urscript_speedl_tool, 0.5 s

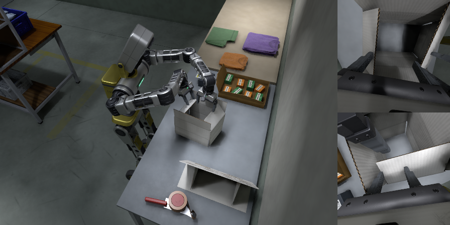R 98 1176 1057, 36 89 -27, -64 3 -77, 56. L 192 1150 985, -2 100 -5, -77 2 64, 110. Base. Camera 1411, -3 77 63, 100 4 0

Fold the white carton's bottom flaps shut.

speedl(in_tool([-0.008, 0.002, 0.049, -0.02, 0.23, -0.03]), a=5) # right
rq_move(126) # right
speedl(in_tool([-0.002, 0.052, 0.106, 0.01, -0.20, 0.00]), a=5) # left
rq_move(0) # left
set_base([0.000, 0.000, 0.000])
